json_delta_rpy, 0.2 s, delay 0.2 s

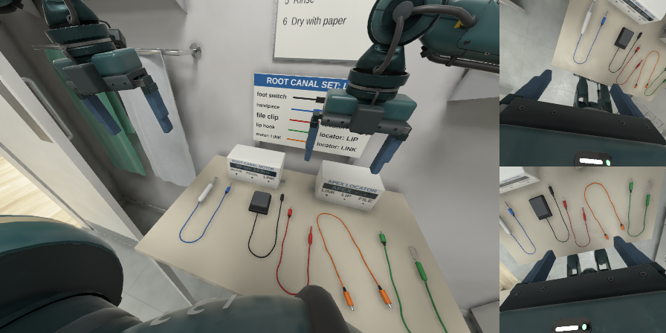R 413 -52 1161, 0 0 -100, 0 -100 0, 110. L 326 335 1209, 9 -9 -99, 20 -97 11, 110. Base. Camera 110 28 1353, 74 26 -63, 33 -94 0

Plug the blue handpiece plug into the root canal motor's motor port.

{"left": {"position": {"x": 7.5, "y": 20.8, "z": -19.1}, "rotation": {"roll": -3.0, "pitch": -1.3, "yaw": 4.1}}}
